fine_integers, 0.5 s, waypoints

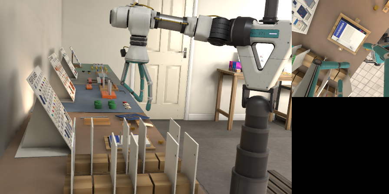R 518 -312 983, 3 -2 -100, -72 70 -3, 107, tips 0 23 184, 68 39 200, -68 39 200. Base. Camera 1400 330 1222, -82 -54 -19, -56 82 6
51763,-31230,98276,-12164,28811,-499,10713,0,2317,18417,6772,3946,20002,-6809,3877,19962,0,0,0

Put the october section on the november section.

53231,-19645,101380,-10669,25336,-8812,10694,0,2301,18428,6751,3944,20003,-6830,3891,19980,-1,1,-1
